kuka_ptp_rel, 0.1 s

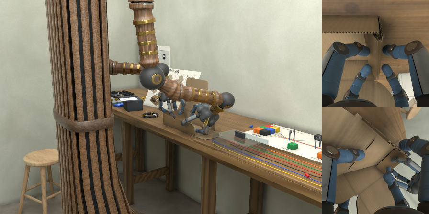R joints 44 0 -37 76 53 -90 -104, 493 -64 51, -5 81 -58, 3 59 81, 66, tips 0 -44 177, 75 3 179, 0 42 179, -97 -4 179. L joints -81 -23 43 105 3 -74 -1, 499 149 57, 31 2 -95, -70 68 -22, 45, tips 0 35 179, 31 1 176, -3 -30 176, -35 0 179. Torso joints 628. Base. Camera -650 -1582 594, 51 83 -23, 85 -52 -1

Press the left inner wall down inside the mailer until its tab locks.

R: PTP_REL {A1 0.05, A2 -0.08, A3 0.04, A4 0.25, A5 -0.07, A6 -0.17, A7 0.12}
R: GRIP(92.2)
L: PTP_REL {A1 0.56, A2 -1.09, A3 -2.45, A4 0.75, A5 -3.88, A6 2.20, A7 3.18}
L: GRIP(44.8)
SET_torso({t1 -1.3})
